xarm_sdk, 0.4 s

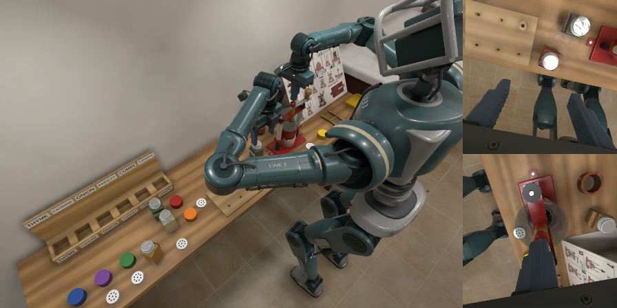R 401 0 273, -1 0 -100, 100 -1 -1, 0. L 339 228 261, 0 0 -100, 0 -100 0, 70. Base. Camera -94 697 905, 52 -39 -76, -64 -77 -4
right.set_servo_cartesian([401.1, 0.3, 272.7, -179.6, -0.2, 89.4])
right.set_gripper_position(0)
left.set_servo_cartesian([338.6, 228.1, 260.8, -179.9, -0.2, -0.1])
left.set_gripper_position(544)
base.move(0.0, 0.0, 0.0)

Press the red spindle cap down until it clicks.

right.set_servo_cartesian([364.2, -76.5, 296.3, -179.6, -0.2, 89.4])
right.set_gripper_position(436)
left.set_servo_cartesian([289.5, 231.8, 314.9, -179.9, 0.2, -0.1])
base.move(0.0, 0.1, 0.0)
